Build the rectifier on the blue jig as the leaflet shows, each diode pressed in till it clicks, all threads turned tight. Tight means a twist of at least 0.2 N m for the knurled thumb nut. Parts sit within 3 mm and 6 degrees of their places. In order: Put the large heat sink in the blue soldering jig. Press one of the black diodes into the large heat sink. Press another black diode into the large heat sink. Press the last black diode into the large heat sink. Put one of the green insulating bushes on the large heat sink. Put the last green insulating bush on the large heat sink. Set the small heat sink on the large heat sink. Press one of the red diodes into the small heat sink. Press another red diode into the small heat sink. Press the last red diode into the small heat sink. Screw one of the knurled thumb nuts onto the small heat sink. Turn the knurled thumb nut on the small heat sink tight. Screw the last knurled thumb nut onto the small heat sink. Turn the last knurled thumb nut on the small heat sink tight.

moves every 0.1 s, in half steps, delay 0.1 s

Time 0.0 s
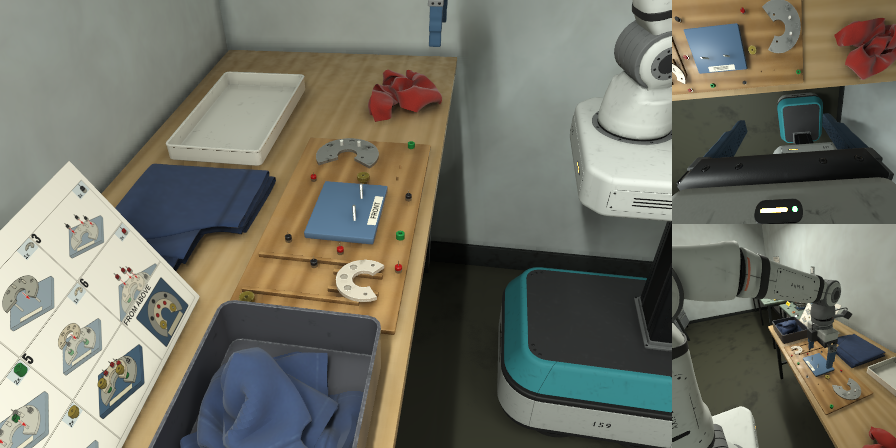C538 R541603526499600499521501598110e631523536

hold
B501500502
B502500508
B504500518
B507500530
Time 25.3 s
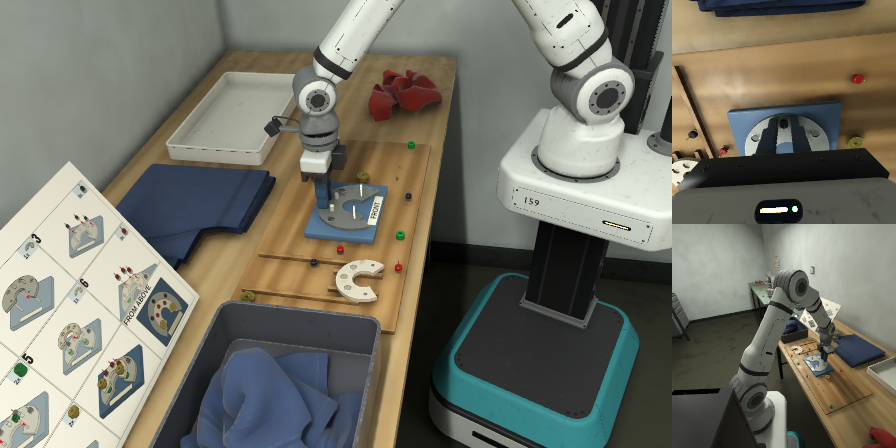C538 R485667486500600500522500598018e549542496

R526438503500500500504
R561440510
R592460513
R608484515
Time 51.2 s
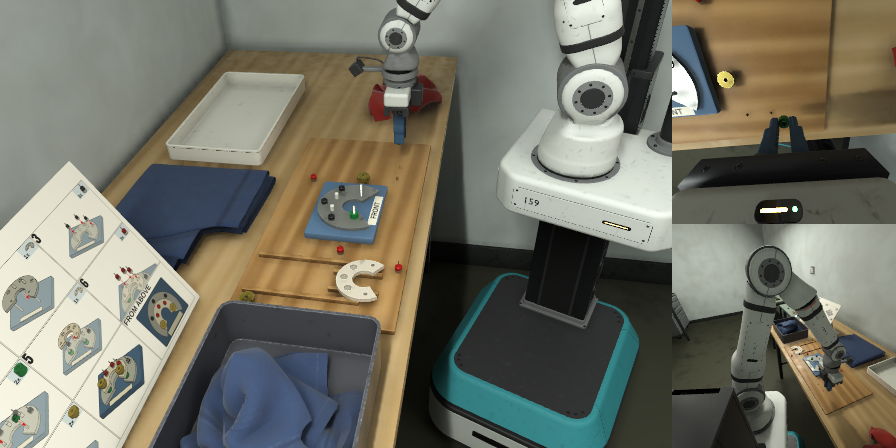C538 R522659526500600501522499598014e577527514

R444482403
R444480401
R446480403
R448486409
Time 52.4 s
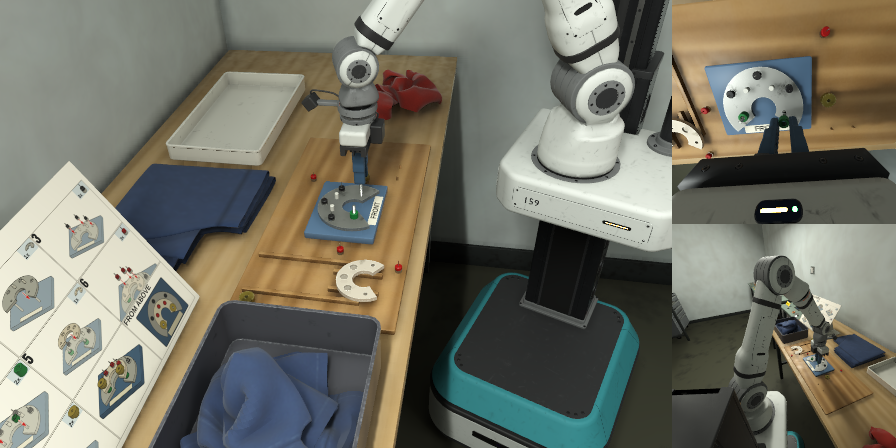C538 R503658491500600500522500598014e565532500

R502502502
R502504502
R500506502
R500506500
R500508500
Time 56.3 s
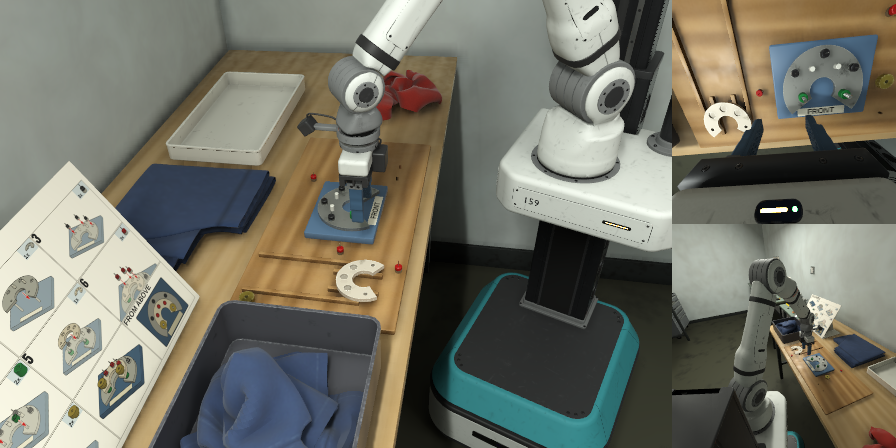C538 R502655461500600501522499598065e565533489

R497510392498500500535
R498516398
R498522418
R499530448
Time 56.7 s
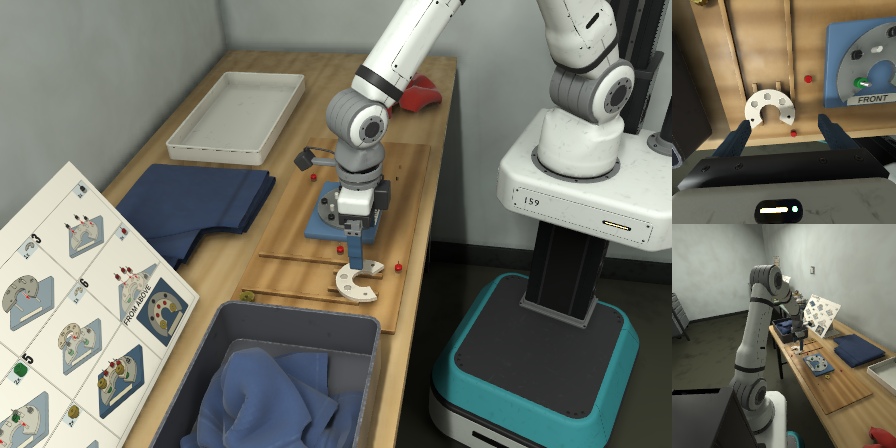C538 R502658439500600500522500598101e562538478

R500528478
R499516494
hold
hold
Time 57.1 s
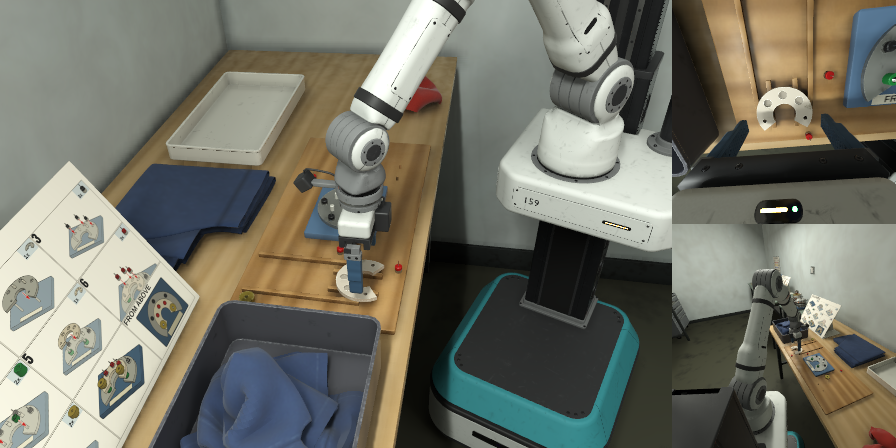C538 R502662434500600500522500598105e559541473

hold
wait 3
R502520500
R502540502
R502544502
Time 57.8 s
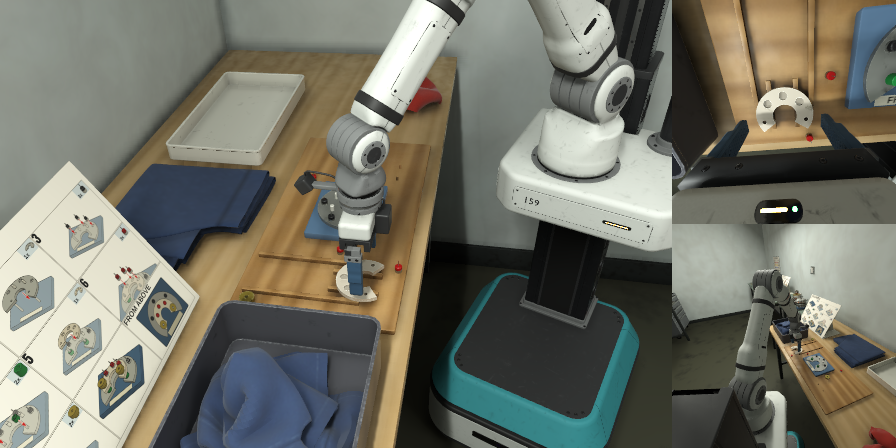C538 R502665434500600500522500598105e558542472

R500530502
R502516502
hold
hold
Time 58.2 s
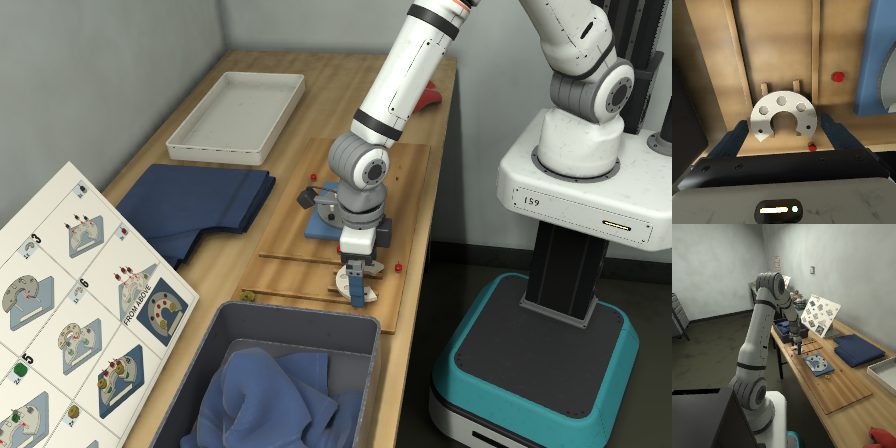C538 R502671434500600500522500598105e555545470

R500498500500500500460
R500498500500500500460
R500500500500500500460
R500500500500500500460
R500500500500500500460
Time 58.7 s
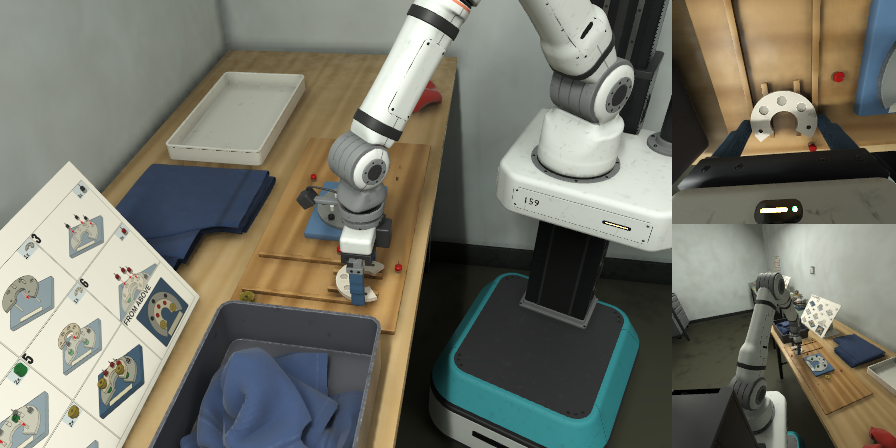C538 R502671434500600500522500598094e555545470

R500500500500500500490
R500500500500500500490
R500500500500500500490
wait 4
R500474502
R499450510
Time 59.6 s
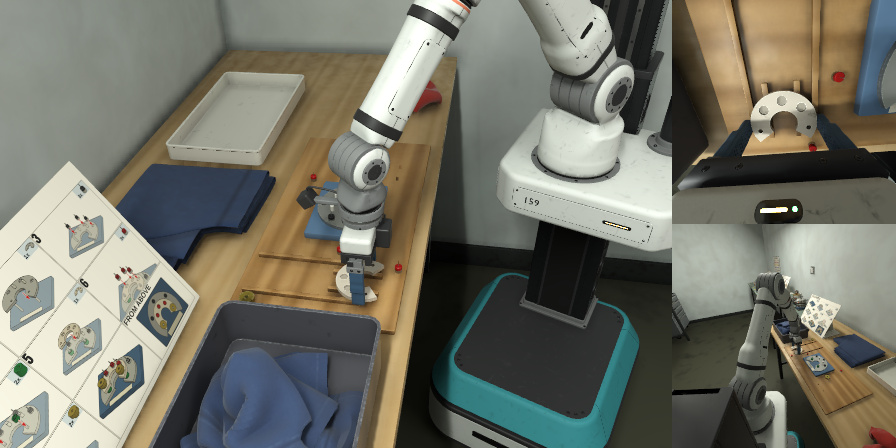C538 R502670434500600500522500598093e555545470

R498440538
R495448567
R493462589
R494474597
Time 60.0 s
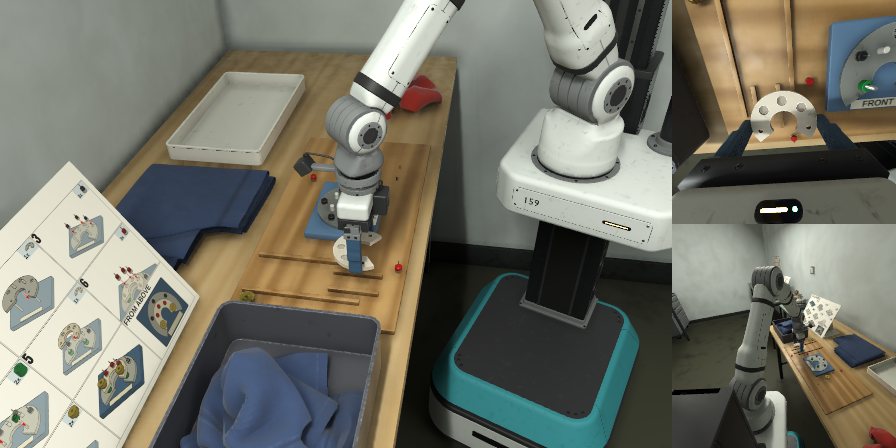C538 R501659444500600499522501598093e560539477

R494482599
R492484599
R492484599
R494486599
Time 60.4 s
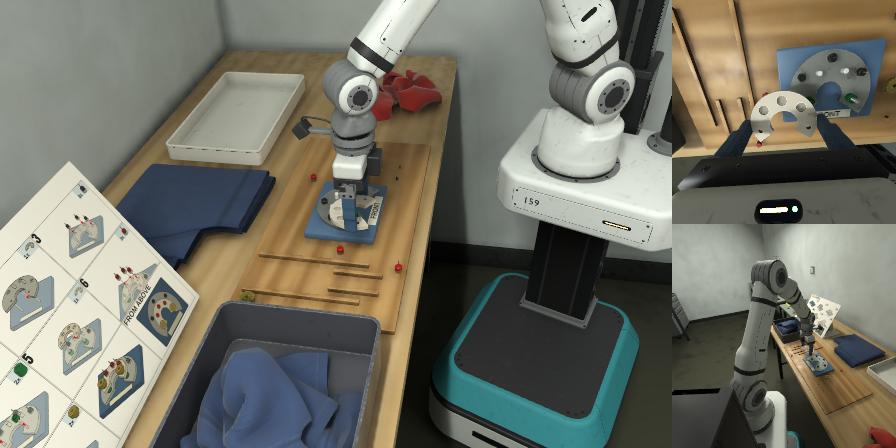C538 R500655465500600499522501598093e563534488

R495498589502500500500
R496510575
R497522545
R498526518
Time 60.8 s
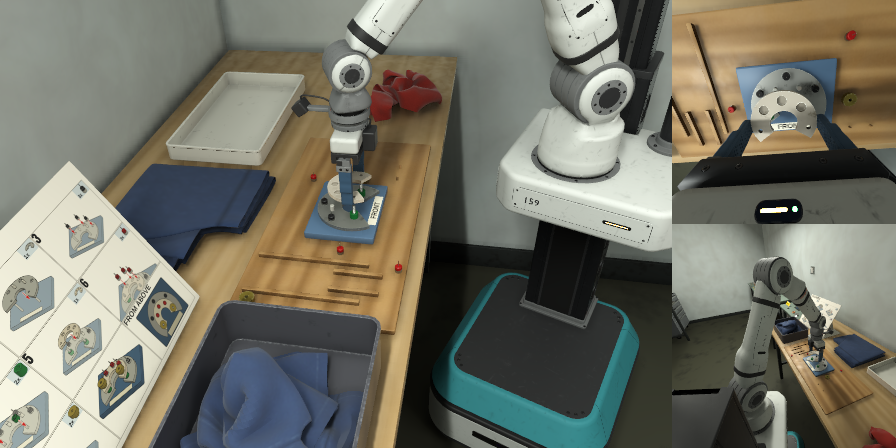C538 R499656482500600500522500598093e564533496

R500518502
hold
R500500500
hold
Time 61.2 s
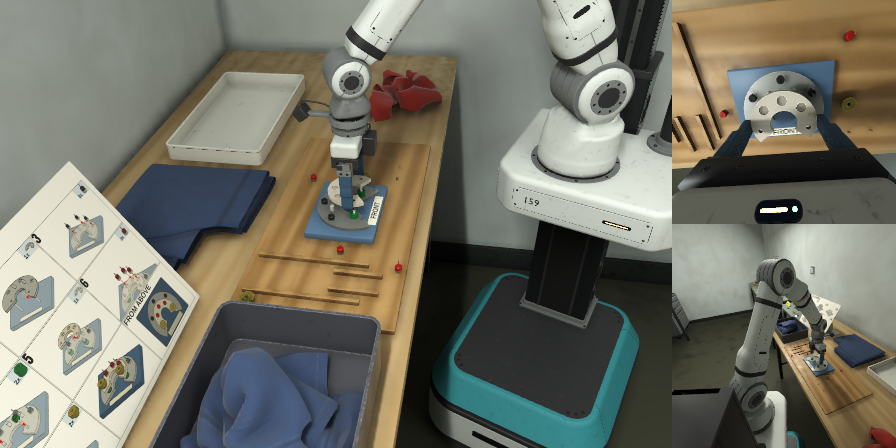C538 R499659483500600500522500598093e562534496

hold
R500500502
R500504502
R500508500
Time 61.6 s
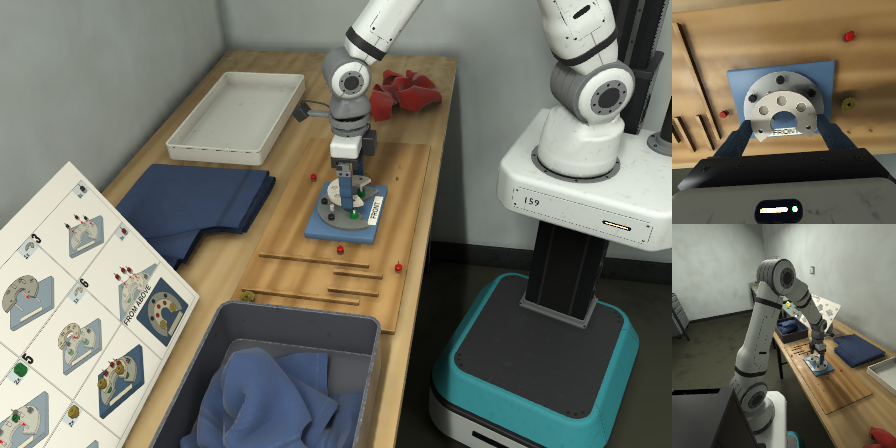C538 R499659483500600500522500598093e562534496

R500510500500500498500
R500508500
R500508500
R500510500
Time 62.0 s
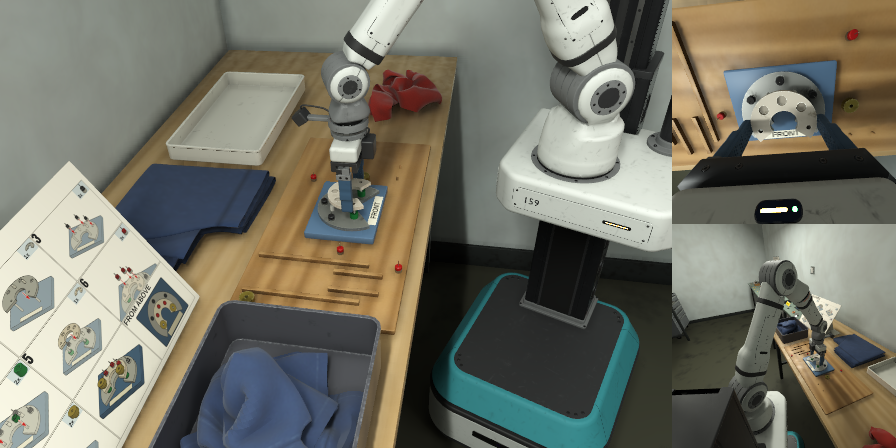C538 R498661483501600500522500598093e560535496

R500512500
R500510500
R500510500
R500508500
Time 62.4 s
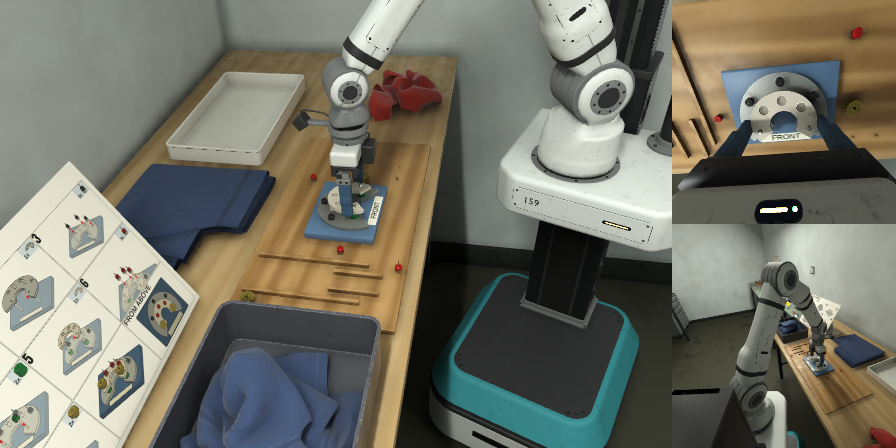C538 R498663483501600500522500598093e559536496

hold
R500500500
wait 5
R500500500500500500510
R500500500500500500508
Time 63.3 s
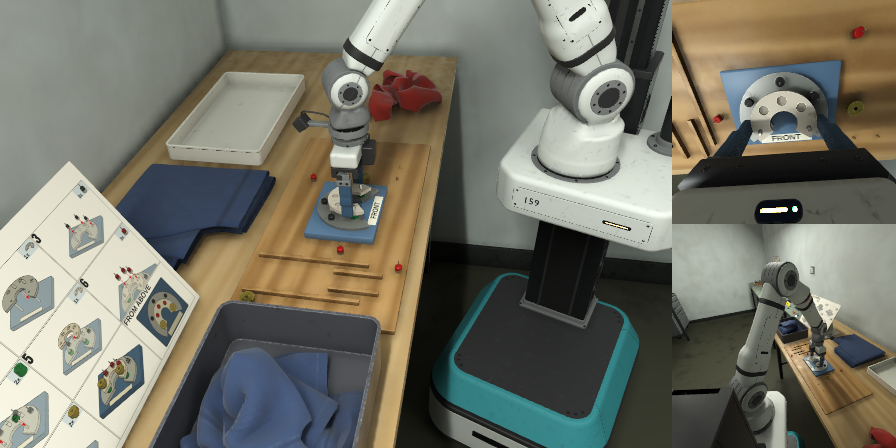C538 R498664483501600500522500598093e558536496

hold
hold
R500490502
R498468504
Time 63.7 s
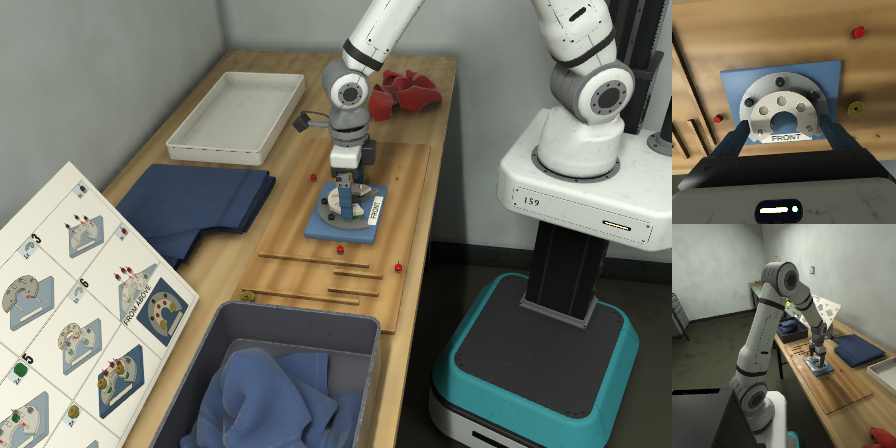C538 R498664483501600500522500598101e558536496

R492454517500500500460
R476458545500500500460
R461474568500500500460
R454494581500500500460
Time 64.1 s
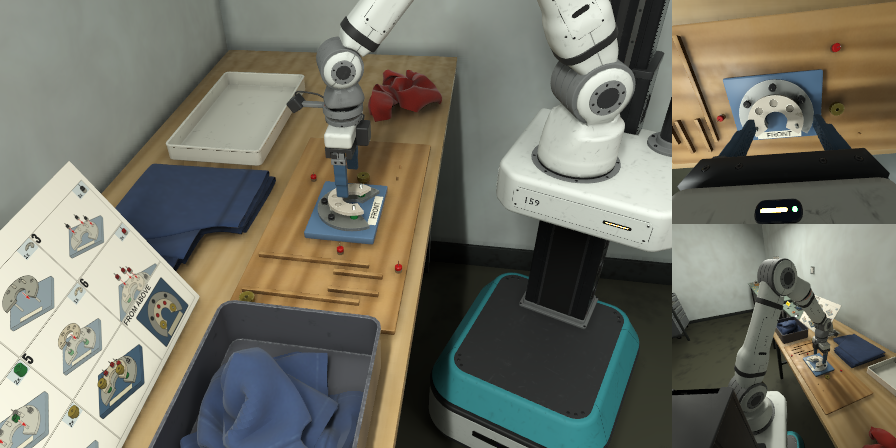C538 R495656489500600500522500598078e562534498

R452508583502500502460
R452514585502502502460
R454520579500500500466
R458530565500500500500
